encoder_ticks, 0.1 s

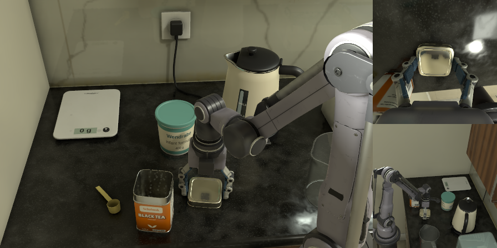R joints 14 10 145 0 90 -138, 310 -76 14, 0 0 -100, -82 -57 0, 81. Camera -45 426 714, 49 -60 -63, -77 -64 1
2204,2161,3698,2047,3072,476,81

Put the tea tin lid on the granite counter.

2204,2161,3698,2047,3071,475,98
